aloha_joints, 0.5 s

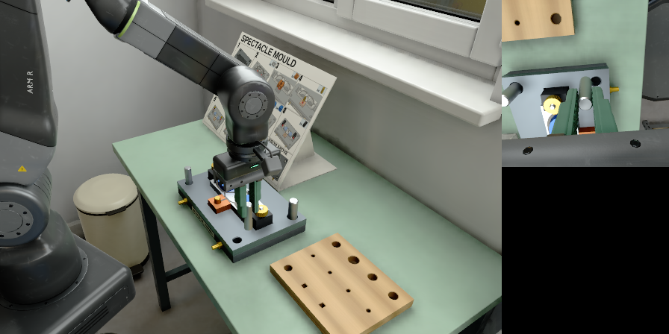R joints 37 24 103 0 52 77, 329 -287 117, 0 -1 -100, -91 41 -1, 15. Torso joints 355. Camera -166 -630 611, 69 47 -56, 56 -83 0
[0.648, 0.423, 1.805, -0.004, 0.904, 1.352, 0.14, 0.355]

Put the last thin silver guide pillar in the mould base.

[0.594, 0.441, 1.901, 0.001, 0.795, 1.403, 0.00, 0.355]
